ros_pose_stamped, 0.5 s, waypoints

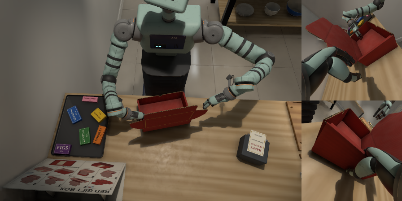R 494 -132 879, -1 9 -100, 0 100 9, 5, tips 10 35 103, 17 50 105, 3 54 105. L 453 220 1010, 5 -12 -99, -41 90 -13, 30, tips 13 -18 105, 18 -61 105, 4 -61 105. Base. Camera 877 -23 1924, -43 -5 -90, -6 100 -3
right_pose: {position: {x: 0.4943, y: -0.1320, z: 0.8788}, orientation: {x: 0.001, y: -0.999, z: -0.048, w: 0.003}}
right_gripper: {position: 0.0047}
right_thumb: {thumb_x: 0.0104, thumb_y: 0.0347, thumb_z: 0.1031}
right_index: {index_x: 0.0174, index_y: 0.0500, index_z: 0.1045}
right_middle: {middle_x: 0.0032, middle_y: 0.0540, middle_z: 0.1046}
left_pose: {position: {x: 0.4534, y: 0.2200, z: 1.0096}, orientation: {x: -0.212, y: 0.975, z: -0.063, w: 0.011}}
left_gripper: {position: 0.0303}
left_thumb: {thumb_x: 0.0127, thumb_y: -0.0178, thumb_z: 0.1045}
left_index: {index_x: 0.0176, index_y: -0.0605, index_z: 0.1053}
left_middle: {middle_x: 0.0037, middle_y: -0.0608, middle_z: 0.1053}
base: {forward: 0.0000, left: 0.0000, turn_left: 0.000}

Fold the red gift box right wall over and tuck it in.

right_pose: {position: {x: 0.4871, y: -0.1293, z: 0.8834}, orientation: {x: 0.000, y: -0.999, z: -0.043, w: -0.002}}
right_gripper: {position: 0.0000}
right_thumb: {thumb_x: 0.0164, thumb_y: 0.0497, thumb_z: 0.0971}
right_index: {index_x: 0.0167, index_y: 0.0389, index_z: 0.1006}
right_middle: {middle_x: 0.0034, middle_y: 0.0477, middle_z: 0.1022}
left_pose: {position: {x: 0.4449, y: 0.2234, z: 1.0124}, orientation: {x: -0.212, y: 0.975, z: -0.065, w: 0.016}}
left_gripper: {position: 0.0308}
left_thumb: {thumb_x: 0.0128, thumb_y: -0.0176, thumb_z: 0.1046}
left_index: {index_x: 0.0173, index_y: -0.0612, index_z: 0.1051}
base: {forward: 0.0064, left: -0.0025, turn_left: 0.001}
